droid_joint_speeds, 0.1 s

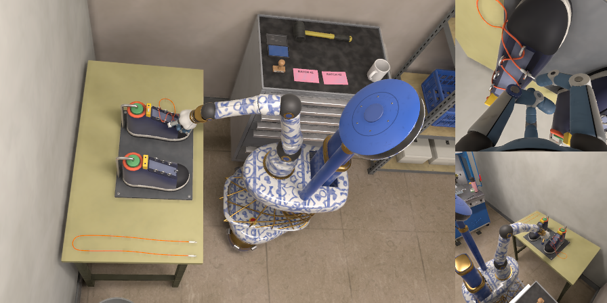R joints 16 10 11 111 -18 27 -80, 580 -81 139, 53 -16 -83, 7 99 -14, 26, tips 0 28 102, 15 9 132, -15 8 133. Torso joints 402. Base. Camera 627 930 1962, -14 -44 -89, -99 -2 17

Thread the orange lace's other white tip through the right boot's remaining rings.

[0.08, 0.16, 0.00, -0.13, 0.19, 0.00, 0.03, 0.82, 0.000, 0.000, 0.000, 0.000, 0.000, 0.000, 0.000, 0.000, 0.000, 0.000, 0.000, 0.000, 0.00]
